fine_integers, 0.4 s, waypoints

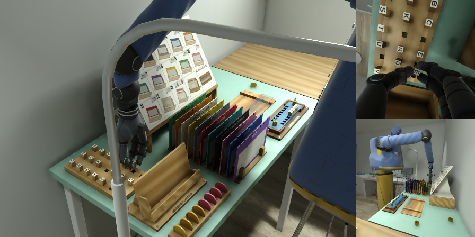R 665 174 67, 0 1 -100, 27 -96 0, 7, tips 0 -16 176, 15 13 177, -15 14 178. Base. Camera -74 765 856, 56 -61 -56, -74 -67 0
66483,17389,6741,-31064,-4329,-50,683,0,-1587,17583,1517,1259,17748,-1517,1434,17803,0,0,0

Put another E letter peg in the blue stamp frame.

64614,12164,12894,-31012,3472,16,0,0,-1351,17526,1517,1059,17648,-1517,934,17603,5,2,1
